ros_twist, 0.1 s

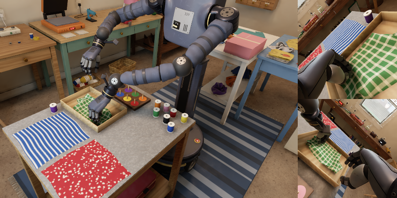R 545 -243 933, 15 8 -99, 95 28 16, 37, tips 15 21 124, 21 73 125, 4 73 125, -12 73 122, -28 75 109. L 667 -47 800, 0 -3 -100, -98 17 0, 1, tips 15 -39 124, 21 -56 125, 4 -54 125, -13 -52 122, -28 -54 109. Base. Camera 1101 669 1525, -61 -53 -59, -69 72 7

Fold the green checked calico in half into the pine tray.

right_twist: {linear: {x: 0.019, y: -0.011, z: -0.001}, angular: {x: -0.05, y: -0.07, z: 0.17}}
right_gripper: {position: 0.052}
right_thumb: {thumb_x: 0.000, thumb_y: 0.000, thumb_z: 0.000}
right_index: {index_x: 0.000, index_y: 0.000, index_z: 0.000}
right_middle: {middle_x: 0.000, middle_y: 0.000, middle_z: 0.000}
right_ring: {ring_x: 0.000, ring_y: 0.000, ring_z: 0.000}
right_little: {little_x: 0.000, little_y: 0.000, little_z: 0.000}
left_twist: {linear: {x: 0.002, y: 0.000, z: 0.039}, angular: {x: 0.00, y: 0.00, z: 0.00}}
left_gripper: {position: 0.000}
left_thumb: {thumb_x: 0.000, thumb_y: 0.000, thumb_z: 0.000}
left_index: {index_x: 0.000, index_y: 0.000, index_z: 0.000}
left_middle: {middle_x: 0.000, middle_y: 0.000, middle_z: 0.000}
left_ring: {ring_x: 0.000, ring_y: 0.000, ring_z: 0.000}
left_little: {little_x: 0.000, little_y: 0.000, little_z: 0.000}
cmd_vel: {linear: {x: 0.000, y: 0.000}, angular: {z: 0.00}}
